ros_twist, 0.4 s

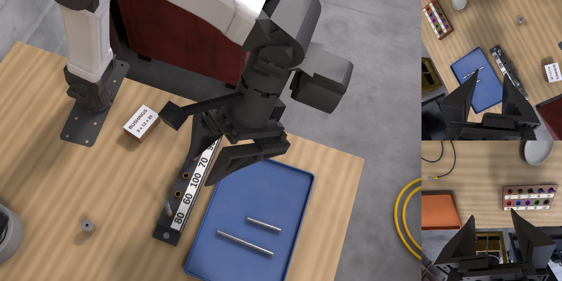R 399 -294 118, -6 1 -100, -8 100 1, 75. L 323 164 158, -16 -49 -86, -68 69 -26, 53. Camera 400 -49 723, -12 41 -90, 96 28 0

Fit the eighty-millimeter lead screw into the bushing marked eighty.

right_twist: {linear: {x: 0.000, y: 0.000, z: 0.000}, angular: {x: 0.00, y: 0.00, z: 0.00}}
right_gripper: {position: 0.075}
left_twist: {linear: {x: 0.003, y: 0.002, z: -0.001}, angular: {x: 0.01, y: -0.02, z: 0.00}}
left_gripper: {position: 0.053}
